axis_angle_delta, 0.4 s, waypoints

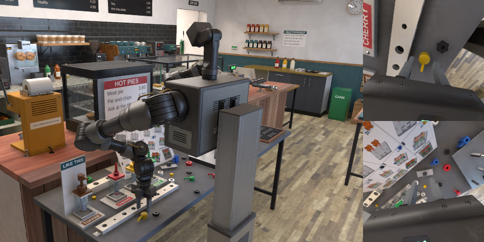R 581 -318 272, 0 1 -100, -42 -91 -1, 32. L 252 180 51, 0 0 -100, -98 -20 -1, 47. Base. Camera -676 1013 856, 62 -73 -29, -75 -66 3

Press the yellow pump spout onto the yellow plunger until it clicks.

right position: 0.0 0.0 0.0
left position: -0.3 0.0 -1.3
base: 0.0 0.0 0.0
